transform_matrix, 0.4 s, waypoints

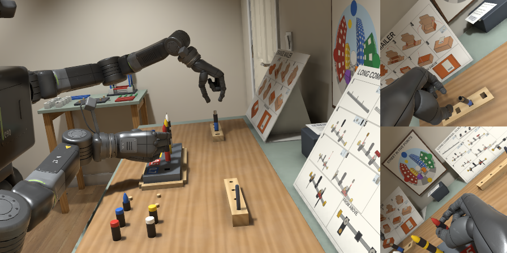R 490 -33 115, 54 82 -17, 84 -55 0, 1, tips 15 35 124, 16 58 125, 7 43 67, -10 40 59, -21 40 53. L 644 294 141, 0 0 -100, -100 0 0, 13, tips 15 -27 124, 15 -67 125, 7 -43 74, -10 -40 66, -21 -39 59. Base. Camera 581 -996 371, -2 97 -24, 100 0 -10
right matrix: 0.096 0.837 0.538 0.490 0.144 -0.547 0.825 -0.033 0.985 -0.002 -0.174 0.115; gripper: 0.001; thumb: 0.015 0.035 0.124; index: 0.016 0.058 0.125; middle: 0.007 0.043 0.067; ring: -0.010 0.040 0.059; little: -0.021 0.040 0.053
left matrix: -0.003 -1.000 0.001 0.644 -1.000 0.003 0.001 0.294 -0.001 -0.001 -1.000 0.141; gripper: 0.013; thumb: 0.015 -0.027 0.124; index: 0.015 -0.067 0.125; middle: 0.007 -0.043 0.074; ring: -0.010 -0.040 0.066; little: -0.021 -0.039 0.059
base: 0.000 0.000 0.000

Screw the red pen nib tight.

right matrix: 0.143 0.619 0.772 0.490 0.108 -0.785 0.610 -0.032 0.984 -0.003 -0.179 0.115; gripper: 0.000; thumb: 0.021 0.075 0.102; index: 0.025 0.020 0.101; middle: 0.007 0.043 0.064; ring: -0.010 0.041 0.057; little: -0.021 0.041 0.051
left matrix: -0.003 -1.000 0.001 0.644 -1.000 0.003 0.001 0.294 -0.001 -0.001 -1.000 0.140; index: 0.015 -0.066 0.125; middle: 0.007 -0.044 0.074; ring: -0.010 -0.040 0.065; little: -0.021 -0.040 0.059
